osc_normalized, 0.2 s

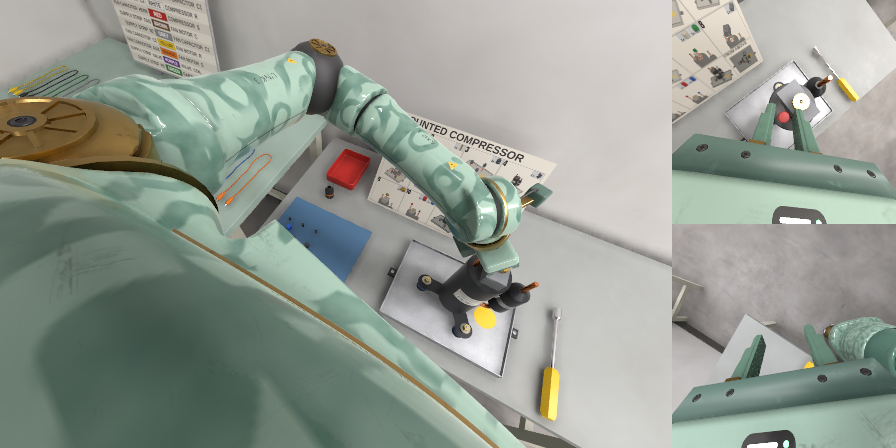R 327 -515 320, -19 -31 -93, -87 50 1, 55. L 428 -15 292, 43 -30 -85, -58 -82 0, 25. Base. Head 44 59. Camera 75 47 748, 37 36 -86, 69 -72 0

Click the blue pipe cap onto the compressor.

[0.000, 0.000, 0.000, 0.000, 0.000, 0.000, 0.00, 0.000, 0.006, 0.076, 0.000, 0.000, 0.000, 0.55, 0.000, 0.000, 0.000, 0.000, 0.000]
